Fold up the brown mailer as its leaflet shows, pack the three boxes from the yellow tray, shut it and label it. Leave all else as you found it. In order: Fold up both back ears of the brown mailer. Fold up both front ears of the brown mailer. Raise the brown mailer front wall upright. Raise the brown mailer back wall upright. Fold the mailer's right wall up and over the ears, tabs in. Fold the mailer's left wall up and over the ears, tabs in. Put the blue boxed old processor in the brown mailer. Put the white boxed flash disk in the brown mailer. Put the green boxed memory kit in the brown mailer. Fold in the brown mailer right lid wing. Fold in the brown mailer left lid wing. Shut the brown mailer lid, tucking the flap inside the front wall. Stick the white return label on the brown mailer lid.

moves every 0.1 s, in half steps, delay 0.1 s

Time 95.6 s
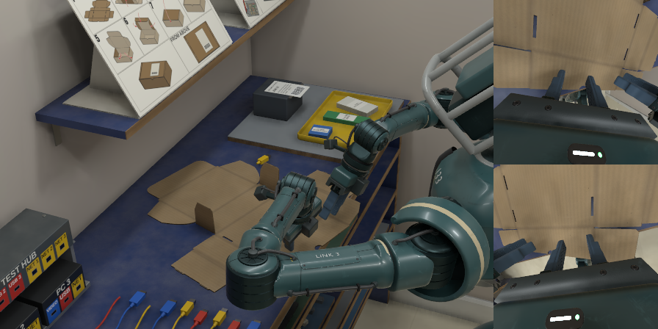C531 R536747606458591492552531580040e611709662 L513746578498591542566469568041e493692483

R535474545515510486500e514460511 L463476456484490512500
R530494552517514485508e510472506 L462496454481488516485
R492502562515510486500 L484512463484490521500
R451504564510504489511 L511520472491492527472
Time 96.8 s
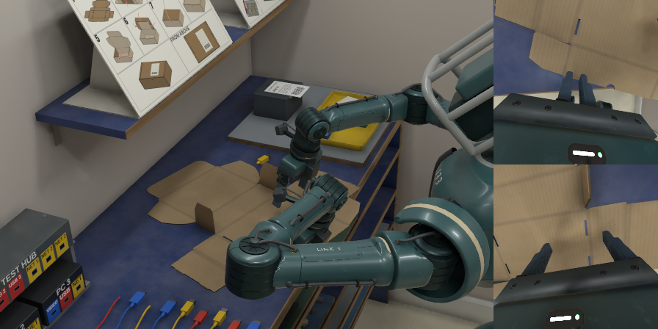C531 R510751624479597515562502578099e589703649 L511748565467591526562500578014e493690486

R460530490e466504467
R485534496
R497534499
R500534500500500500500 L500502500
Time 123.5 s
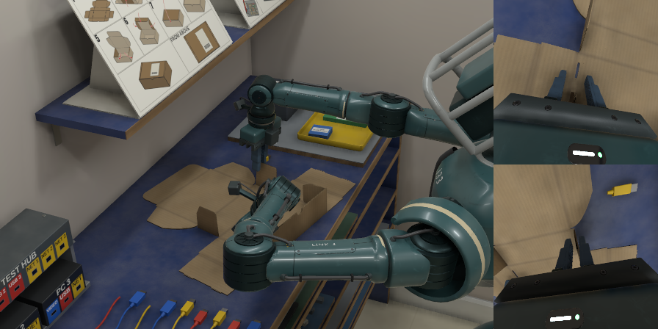C531 R495743648494600504560500580013e569693621 L480753586452581535559500581036e491694495

hold
R498504501
R495510503504502503500
R494518501505502506500
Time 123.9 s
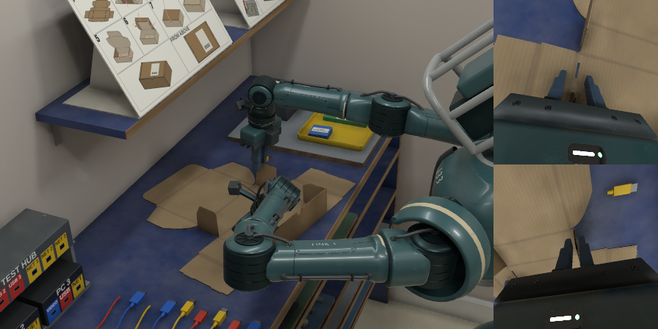C531 R495744648493600506561500579013e570694623 L480753586452580535559500581036e491694495

R498516501504500505500
hold
hold
R498500501500500500496
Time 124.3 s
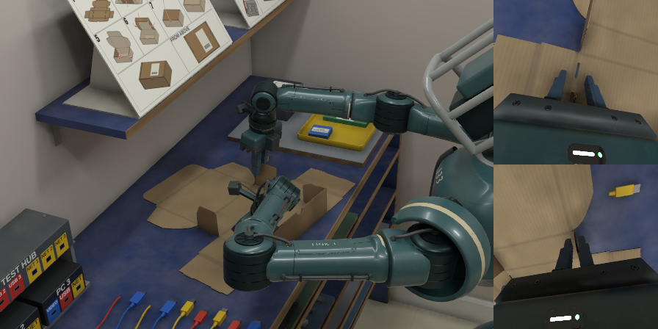C531 R495746648491599508561499579013e573696629 L480753586452580535559500581036e491694495

hold
R498502501500500500497
hold
R499502503501500502497
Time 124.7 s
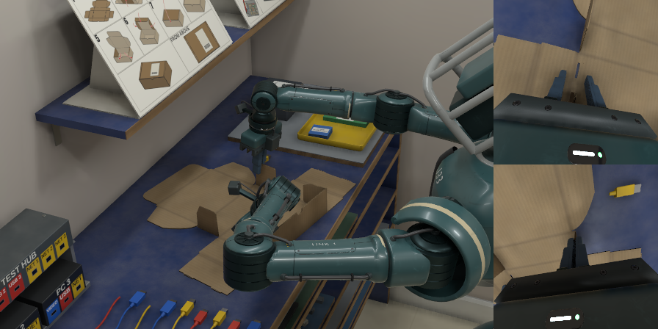C531 R495746648491599508561500579003e573696629 L480753586452580535559500581036e491694495

R501496502506500508500
R504492498512500516500
R509490496517500521505
R513488494521500525500
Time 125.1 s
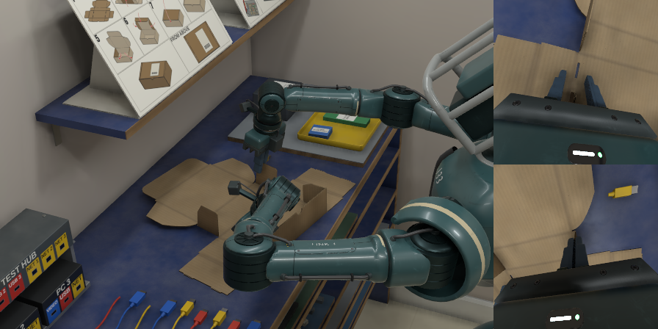C531 R496744647480597515561500579002e581697641 L480753586452580535559500581036e491694495

R514488491523500529500
R515488490523500529500
R514490489523500529500
R514492487521500530500
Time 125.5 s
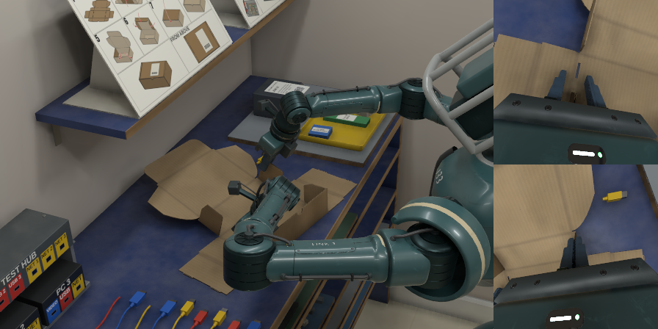C531 R499741645461586532561499579002e592698651 L480753586452581535559500581036e491694495

R515494486521498530500
R517498485523498529500e532504525
R517504485519498526500e525506519
R517510485516498519500
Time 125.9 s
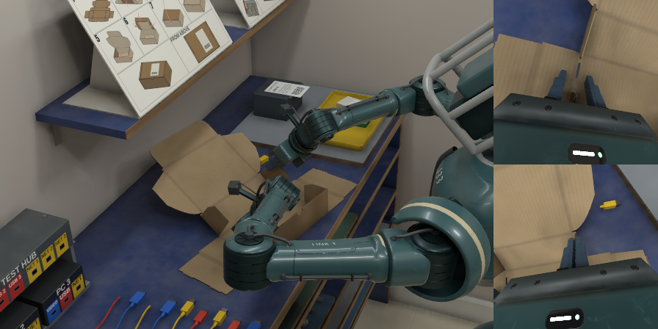C531 R503739642443569545561500579002e598699656 L480753586452580535559500581036e491695495

R518518482510498511500
R525524479
R530532474
R529538473493498490500 L497518499
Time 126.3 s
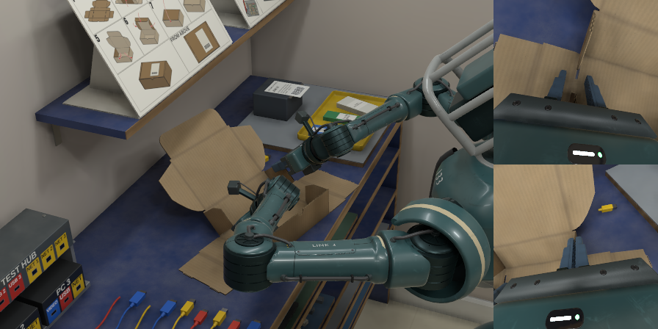C531 R507738639437560549562500579003e601701658 L480753586452581535559500581036e491695495

R527542474492498488505
R526544476494496487500
R524546477493496486500
R520546482491498486500e499510498
